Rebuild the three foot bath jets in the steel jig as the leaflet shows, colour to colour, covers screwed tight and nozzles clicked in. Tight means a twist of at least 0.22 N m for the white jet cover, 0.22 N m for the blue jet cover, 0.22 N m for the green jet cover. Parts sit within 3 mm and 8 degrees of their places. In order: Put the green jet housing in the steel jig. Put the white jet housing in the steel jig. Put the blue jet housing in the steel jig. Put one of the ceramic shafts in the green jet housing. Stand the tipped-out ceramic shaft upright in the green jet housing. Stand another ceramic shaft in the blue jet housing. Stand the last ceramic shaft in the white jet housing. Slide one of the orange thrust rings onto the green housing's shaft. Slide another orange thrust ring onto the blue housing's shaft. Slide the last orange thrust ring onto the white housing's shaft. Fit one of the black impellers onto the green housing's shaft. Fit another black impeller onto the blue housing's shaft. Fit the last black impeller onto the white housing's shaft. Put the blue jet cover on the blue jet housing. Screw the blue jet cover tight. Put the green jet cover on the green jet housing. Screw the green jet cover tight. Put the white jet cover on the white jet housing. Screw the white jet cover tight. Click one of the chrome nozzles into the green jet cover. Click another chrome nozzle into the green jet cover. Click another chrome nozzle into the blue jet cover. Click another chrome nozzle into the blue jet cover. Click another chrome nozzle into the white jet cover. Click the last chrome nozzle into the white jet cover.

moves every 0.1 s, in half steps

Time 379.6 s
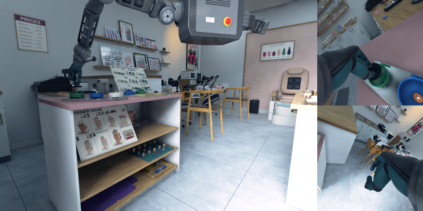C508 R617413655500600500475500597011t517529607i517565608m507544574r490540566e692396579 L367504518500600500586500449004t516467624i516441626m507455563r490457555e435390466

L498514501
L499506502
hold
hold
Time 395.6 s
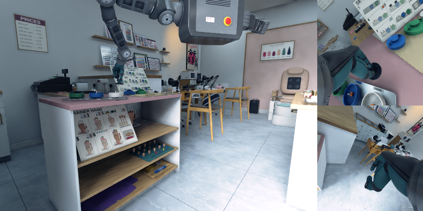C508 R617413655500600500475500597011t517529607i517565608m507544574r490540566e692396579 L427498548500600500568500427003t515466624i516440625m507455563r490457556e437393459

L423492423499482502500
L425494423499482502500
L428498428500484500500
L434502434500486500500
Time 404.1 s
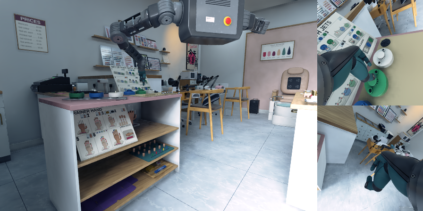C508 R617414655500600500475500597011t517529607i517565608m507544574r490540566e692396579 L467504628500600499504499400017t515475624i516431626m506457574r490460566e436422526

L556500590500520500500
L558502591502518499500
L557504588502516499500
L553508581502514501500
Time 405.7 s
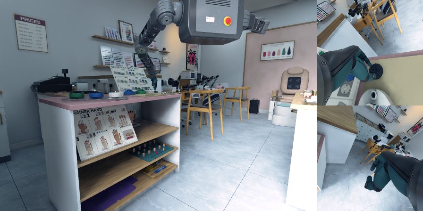C508 R617413655500600500475500597011t517529607i517565608m507544574r490540566e692396579 L490516665500600500482500402017t515475624i516431626m506457574r490460566e468433560

L501504504
L503510509
L506518508
L503522503
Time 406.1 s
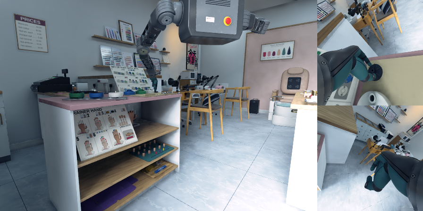C508 R617413655500600500475500597011t517529607i517565608m507544574r490540566e692396579 L490518666500600500482500402017t515475624i516431626m506457574r490460566e471435561

L500518500
L499512502
hold
L500502500
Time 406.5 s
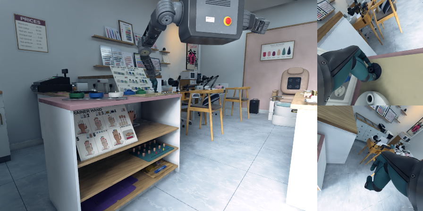C508 R617413655500600500475500597011t517529607i517565608m507544574r490540566e692396579 L490521667500600500482500402017t515475624i516431626m506457574r490460566e473436562

hold
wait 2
Lt500496500i500505500
hold
Lt500496500i500505500
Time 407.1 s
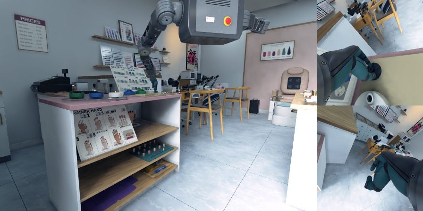C508 R617413655500600500475500597011t517529607i517565608m507544574r490540566e692396579 L490521666500600500482500402011t515472624i516435626m506457574r490460566e473436562

Lt500496500i500506500
Lt500496500i500506500
Li500506500
Lt499496500i500506500
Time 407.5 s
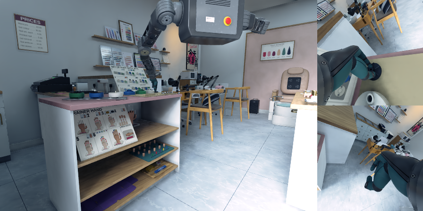C508 R617413655500600500475500597011t517529607i517565608m507544574r490540566e692396579 L490521667500600500482500402006t516469624i516440626m506457574r490460566e473436562

Li501507500
Lt500498499i501505498
Lt501493498i502508497m500500498r500500498
Lt501490497i501509496m500500497r500500497
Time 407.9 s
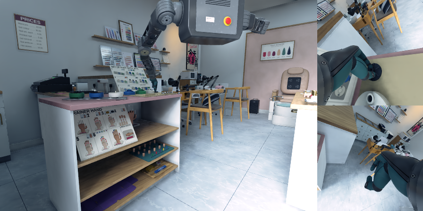C508 R617413655500600500475500597011t517529607i517565608m507544574r490540566e692396579 L490521666500600500482500402004t515469624i516442626m506456573r490460565e473436562

Li501508497
Lt501490497i501509497m500500497r500500497
Lm500500497r500500497
Lm500500497
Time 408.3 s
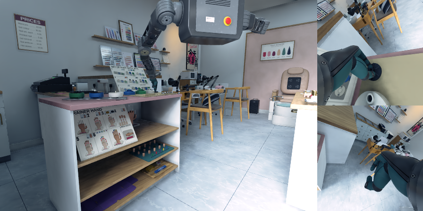C508 R617413655500600500475500597011t517529607i517565608m507544574r490540566e692396579 L490521666500600500482500402004t515468624i516443626m506456570r490460561e473436562

Lt501491498m500500497r500500497
hold
L500492500m500500497r500499497
L500480500
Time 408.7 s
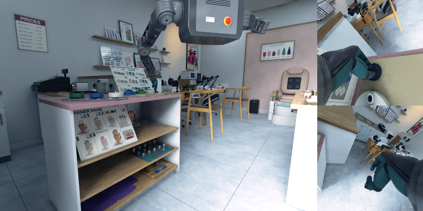C508 R617413655500600500475500597011t517529607i517565608m507544574r490540566e692396579 L491519666500600500482500402004t515468624i516443626m506456567r490459558e473436561

L498462499m500500497r500499498
L497446497500498500500
L489438480500496500500m500500497r500499499
L477444451500496500500e420456459
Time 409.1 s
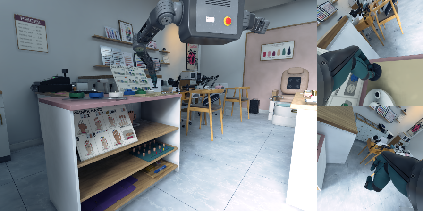C508 R617413655500600500475500597011t517529607i517565608m507544574r490540566e692396579 L490510665500600500483500401004t515468624i516442626m506456564r490458557e464430559

L466456425500496500500
L461470409500494500500
L460482402498494499500
L459490400498492499500
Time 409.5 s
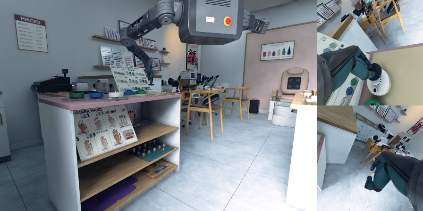C508 R617413655500600500475500597011t517529607i517565608m507544574r490540566e692396579 L480502643500600500488500401004t515468624i516442626m506456563r490458556e446423543

L459492402498492499500
L457494401498492499500
L457496401500492500500
L459496400500490500500
